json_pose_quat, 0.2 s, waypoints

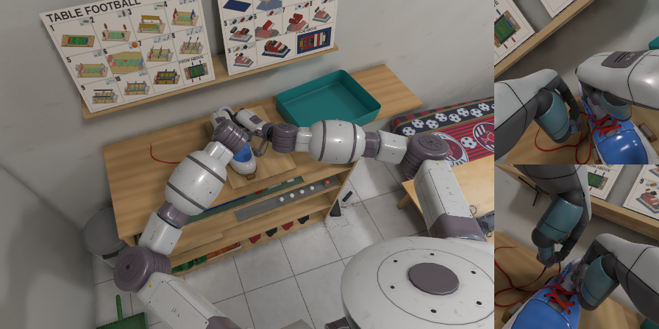R 913 32 883, 45 31 -84, 82 21 53, 0, tips 30 55 100, 26 60 154, 8 54 93. L 886 87 907, 22 0 -97, -97 -1 -22, 0, tips 24 -50 133, 28 -65 135, 9 -55 79. Base. Camera 176 271 1826, 51 -20 -84, -37 -93 0
{"right": {"position": [0.913, 0.032, 0.883], "rotation": [0.096, 0.567, 0.772, 0.271], "gripper": 0.000, "thumb": [0.030, 0.055, 0.100], "index": [0.026, 0.060, 0.154], "middle": [0.008, 0.054, 0.093]}, "left": {"position": [0.886, 0.087, 0.907], "rotation": [0.079, -0.704, 0.701, -0.080], "gripper": 0.000, "thumb": [0.024, -0.050, 0.133], "index": [0.028, -0.065, 0.135], "middle": [0.009, -0.055, 0.079]}, "base": [0.000, 0.000, 0.000]}

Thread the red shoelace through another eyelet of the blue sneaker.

{"right": {"position": [0.913, 0.032, 0.881], "rotation": [0.098, 0.566, 0.773, 0.268], "index": [0.026, 0.059, 0.154]}, "left": {"position": [0.887, 0.086, 0.896], "rotation": [-0.004, -0.704, 0.690, -0.166], "thumb": [0.026, -0.060, 0.128], "index": [0.030, -0.055, 0.130]}, "base": [0.001, 0.000, 0.000]}
